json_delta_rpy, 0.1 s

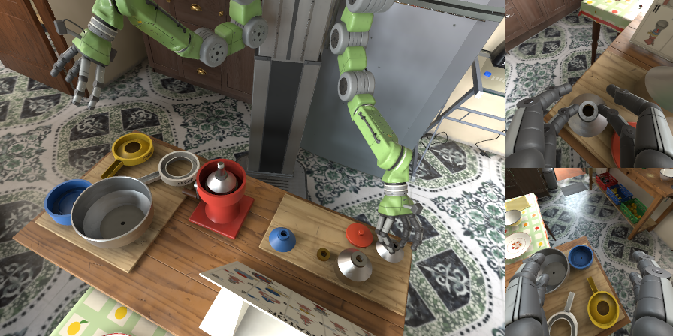R 463 -568 360, 51 -49 -71, -70 -72 0, 126, tips 18 -74 147, 18 74 147, -18 74 147, -18 -74 147. L 651 337 58, 70 18 -69, 25 -97 0, 50, tips 18 33 147, 18 -33 147, -18 -22 149, -18 21 149. Base. Camera 1051 -93 807, -65 -1 -76, -8 100 5

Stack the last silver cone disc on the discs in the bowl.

{"left": {"position": {"x": 0.0, "y": -0.7, "z": 9.2}}}
